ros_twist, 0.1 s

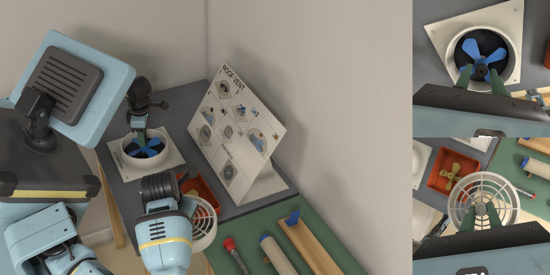R 383 -265 183, 37 23 -90, 52 -85 -1, 27. L 462 193 70, -1 0 -100, -52 -85 0, 40. Base. Camera 46 -972 1118, 38 66 -65, 86 -50 -1

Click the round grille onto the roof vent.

right_twist: {linear: {x: 0.038, y: 0.217, z: 0.003}, angular: {x: -0.01, y: 0.00, z: 0.15}}
right_gripper: {position: 0.016}
left_twist: {linear: {x: 0.035, y: 0.018, z: 0.147}, angular: {x: 0.00, y: 0.00, z: 0.34}}
left_gripper: {position: 0.040}
cmd_vel: {linear: {x: 0.000, y: 0.000}, angular: {z: 0.00}}
